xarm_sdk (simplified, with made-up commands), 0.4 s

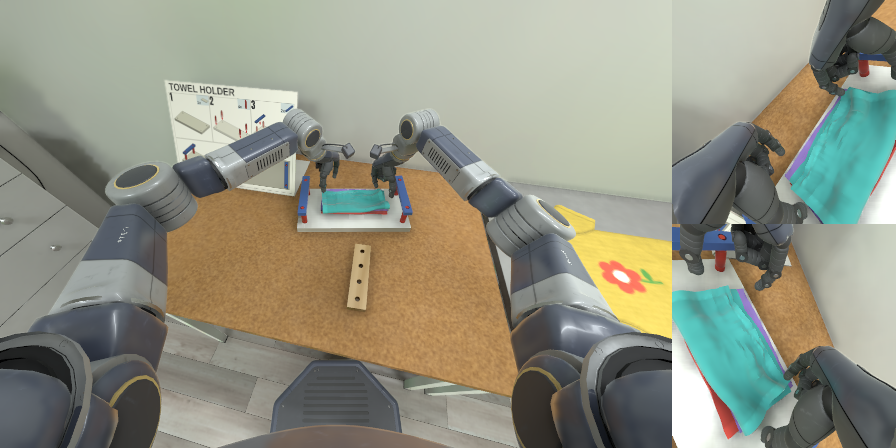R 646 -152 875, -24 -13 -96, 85 46 -27, 43, tips 15 7 124, 15 86 125, 6 44 74, -10 40 66, -21 39 60. L 656 22 898, -8 3 -100, -91 40 9, 43, tips 15 -7 124, 15 -86 126, 6 -44 74, -10 -40 66, -21 -39 60. Base. Head 0 52. Camera 111 0 1373, 62 0 -79, 0 -100 0
right.set_servo_cartesian([646.1, -152.4, 875.0, -164.1, 0.1, 118.3])
right.set_gripper_position(379)
right.move_thumb(15.3, 7.1, 124.2)
right.move_index(14.7, 86.2, 124.9)
right.move_middle(6.0, 43.7, 74.0)
right.move_ring(-9.6, 40.1, 66.3)
right.move_little(-20.9, 38.7, 59.8)
left.set_servo_cartesian([656.2, 21.6, 897.9, 174.9, -0.2, -113.7])
left.set_gripper_position(383)
left.move_thumb(15.4, -6.8, 124.3)
left.move_index(15.4, -86.4, 125.5)
left.move_middle(6.4, -43.8, 73.9)
left.move_ring(-9.5, -39.9, 66.2)
left.move_little(-20.9, -38.7, 59.7)
base.move(0.0, 0.0, 0.0)
head.move(0.1, 51.6)

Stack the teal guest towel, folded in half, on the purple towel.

right.set_servo_cartesian([645.3, -152.2, 907.8, -164.2, 0.1, 118.3])
right.set_gripper_position(375)
right.move_thumb(15.2, 7.2, 124.6)
right.move_index(15.0, 86.3, 125.3)
right.move_middle(6.0, 43.8, 74.4)
right.move_ring(-9.6, 40.2, 66.3)
right.move_little(-21.1, 39.1, 59.4)
left.set_servo_cartesian([656.1, 21.6, 898.1, 174.9, -0.1, -113.7])
left.move_thumb(15.4, -7.2, 124.6)
left.move_index(15.4, -86.7, 125.5)
left.move_middle(5.7, -44.1, 73.8)
left.move_ring(-9.6, -40.0, 66.2)
left.move_little(-20.6, -38.7, 59.7)
base.move(0.0, 0.1, 0.0)
